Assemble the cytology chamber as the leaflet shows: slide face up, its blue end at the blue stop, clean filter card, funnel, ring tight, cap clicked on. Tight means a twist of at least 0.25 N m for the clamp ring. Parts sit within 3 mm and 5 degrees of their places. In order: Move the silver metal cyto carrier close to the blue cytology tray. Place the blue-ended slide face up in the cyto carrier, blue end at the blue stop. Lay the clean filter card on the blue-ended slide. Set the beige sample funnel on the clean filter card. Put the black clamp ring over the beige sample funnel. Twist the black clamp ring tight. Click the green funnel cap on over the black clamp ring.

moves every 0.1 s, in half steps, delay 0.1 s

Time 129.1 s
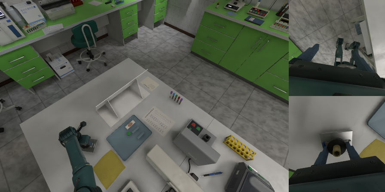C555 R411700295500600500600500491055e454633235 L268637245500600500599500511110e214612201

R501502502500616500500
R501502502500616500500
R501502502500616500500
R501502502500616500500e497492502
R501502502500614500500e500502500
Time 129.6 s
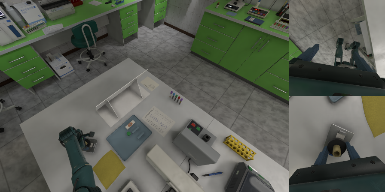C555 R411700295500600500529500404055e454631235 L268637245500600500599500511110e214612201

R503502501500612500500
R503502501500596500500
R502502499499572498500
R502502499499540498500
R502502499500514500500
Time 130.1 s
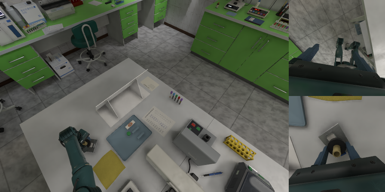C555 R411700295500600500448500415055e454632235 L268637245500600500599500511110e214612201

hold
hold
R502502499500500500511
hold
hold
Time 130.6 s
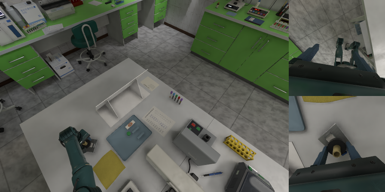C555 R411701295500600500445500416062e454632235 L268637245500600500599500511110e214612201

hold
R498500501500484500500
R500500500500458500500
R500498500500430500500
R500498500500406500500
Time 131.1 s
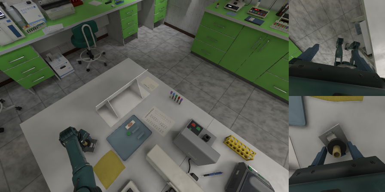C555 R411701295500600500464500407066e454632235 L268637245500600500599500511110e214612201

R501500502500392500500
R501500502500386500500e500500500
R500500500500386500500
R500498500502386499500
R500500500500386500500
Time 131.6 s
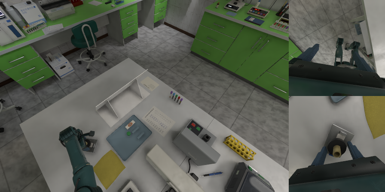C555 R411700295500600500560500420066e454634235 L268637245500600500599500511110e214612201

R500500500500386500500e500500500
R500500500500386500500
R499500498500384500500
R500500500500384500500
R500500500500386500500e500500500
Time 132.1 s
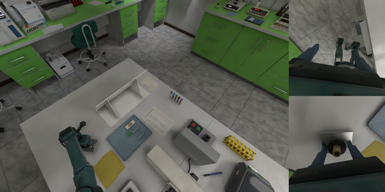C555 R411700295500600500599500515066e455635235 L268637245500600500599500511110e214612201

R500498500500386500500
R500498500500386500500
R500500500500386500500
R500502500498386501500e500500500
R500500500498386501500
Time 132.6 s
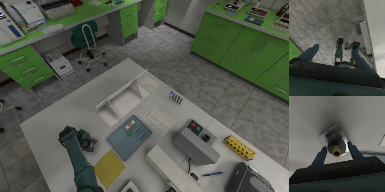C555 R411700295500600500535500594066e455636235 L268637245500600500599500511110e214612201

R498498501501386502500
R500500500500386500500
R500500500500386500500e500500500
R500500500500398500500
R500500500500422500500
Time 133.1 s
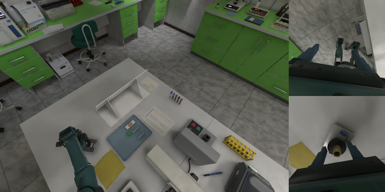C555 R411700295500600500436500576066e455637235 L268637245500600500599500511110e214612201

R500500500500450500480
R500500500500478500500
hold
hold
R500500500500516500500
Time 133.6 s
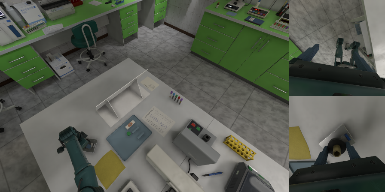C555 R411700295500600500415500553055e455637235 L268637245500600500599500511110e214612202

R500500500500542500500
R500500500500570500500e498494501
R500500500500594500500
R500500500500608500500
R500500500500612500500
